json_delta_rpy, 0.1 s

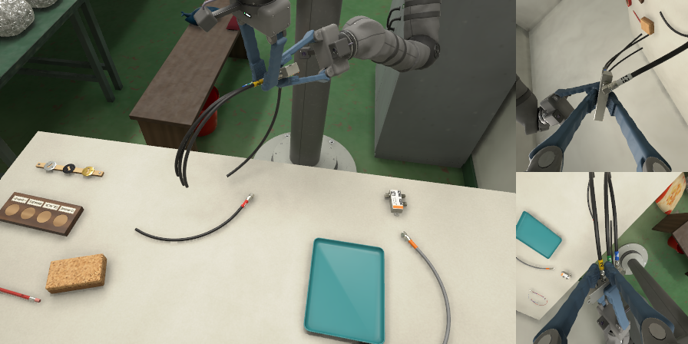R 667 -79 316, -5 3 -100, -65 -76 1, 10. L 634 -52 306, 76 -64 13, 48 41 -77, 16. Camera 1228 13 753, -61 -13 -78, -16 99 -4

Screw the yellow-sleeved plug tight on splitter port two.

{"right": {"position": {"x": -0.2, "y": 0.4, "z": 0.0}, "grip": 0.06}, "left": {"position": {"x": 0.5, "y": 0.3, "z": -0.5}, "rotation": {"roll": 8.9, "pitch": -7.9, "yaw": 1.0}, "grip": 0.00}}
